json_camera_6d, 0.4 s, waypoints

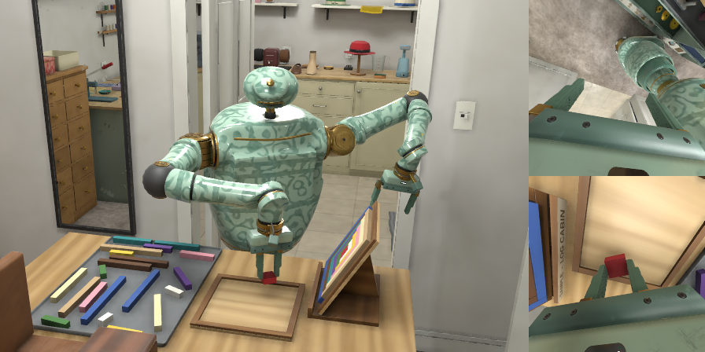R 11 254 1482, -3 94 34, -95 8 -31, 34. L 409 100 1833, -23 85 48, -97 -17 -16, 110. Base. Camera 806, 2 -94 -33
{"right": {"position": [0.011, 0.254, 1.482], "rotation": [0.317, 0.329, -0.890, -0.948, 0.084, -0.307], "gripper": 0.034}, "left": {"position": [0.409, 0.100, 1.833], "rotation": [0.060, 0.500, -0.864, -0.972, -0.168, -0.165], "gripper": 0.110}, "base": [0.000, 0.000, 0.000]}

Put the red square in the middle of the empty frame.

{"right": {"position": [-0.015, 0.263, 1.453], "rotation": [-0.011, 0.335, -0.942, -1.000, -0.028, 0.002], "gripper": 0.027}, "left": {"position": [0.409, 0.101, 1.833], "rotation": [0.060, 0.500, -0.864, -0.972, -0.168, -0.165], "gripper": 0.110}, "base": [0.000, 0.000, 0.000]}
